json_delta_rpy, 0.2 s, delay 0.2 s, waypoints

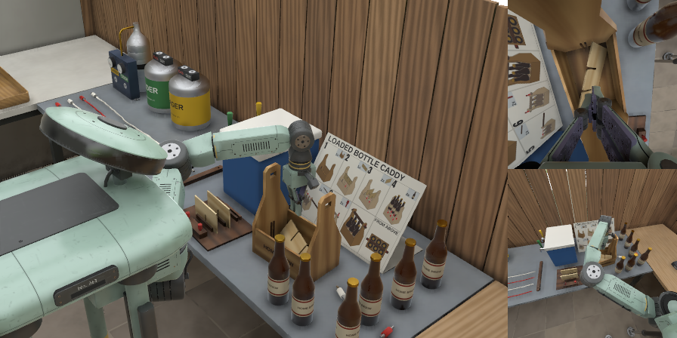R 751 97 195, 0 0 -100, -99 15 0, 0. Base. Camera -289 -997 1261, 53 66 -53, 78 -62 0

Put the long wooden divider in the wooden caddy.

{"arm": {"position": {"x": 9.9, "y": 2.6, "z": -46.6}, "rotation": {"roll": -1.6, "pitch": -0.2, "yaw": -8.1}, "grip": 0.30}, "base": {"forward": -0.5, "left": 0.1, "turn_left": 0.0}}
